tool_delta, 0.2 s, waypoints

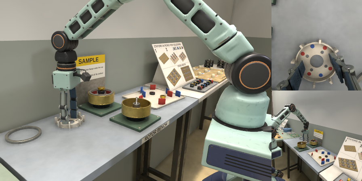R -235 334 715, 0 100 0, -13 0 -99, 62. Base. Camera 358, 1 29 96, 100 -4 0

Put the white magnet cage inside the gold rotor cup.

R501500497500500499505 B500500500
